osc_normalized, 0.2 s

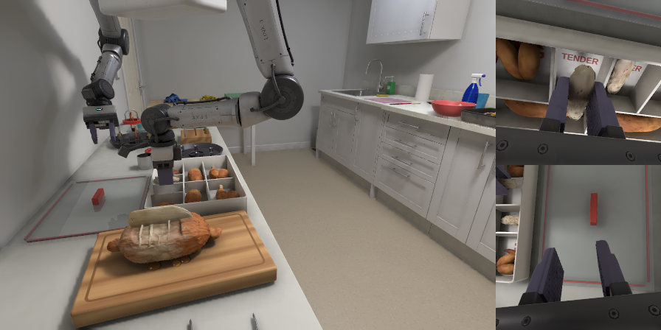R 112 -202 167, 41 56 -72, 81 -59 0, 40. L 99 45 74, 0 0 -100, -73 -68 0, 23. Base. Camera 599 613 393, -80 -47 -36, -51 86 -1

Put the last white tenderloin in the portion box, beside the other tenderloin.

[0.000, 0.000, 0.000, 0.000, 0.000, 0.000, 0.15, 0.000, 0.000, -0.025, 0.000, 0.000, 0.000, 0.58, 0.000, 0.000, 0.000]
